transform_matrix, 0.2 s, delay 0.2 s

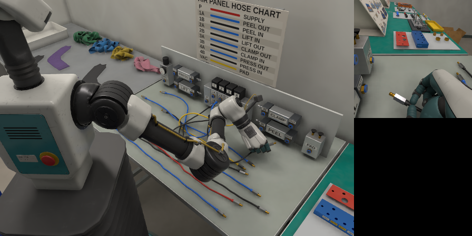R 271 -654 37, 17 -44 -88, -93 -37 0, 0, tips 18 35 107, 19 49 108, 6 45 63, -10 43 56, -22 42 51. Base. Camera -535 -427 854, 77 11 -63, 8 -99 -7
matrix: 0.330 -0.928 0.170 0.271 -0.820 -0.371 -0.436 -0.654 0.468 0.005 -0.884 0.037; gripper: 0.000; thumb: 0.018 0.035 0.107; index: 0.019 0.049 0.108; middle: 0.006 0.045 0.063; ring: -0.010 0.043 0.056; little: -0.022 0.042 0.051
base: 0.000 0.000 0.000

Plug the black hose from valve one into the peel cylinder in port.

matrix: 0.566 -0.771 0.291 0.301 -0.686 -0.637 -0.352 -0.629 0.457 0.000 -0.889 0.041; thumb: 0.018 0.047 0.100; index: 0.022 0.037 0.098; little: -0.021 0.041 0.051
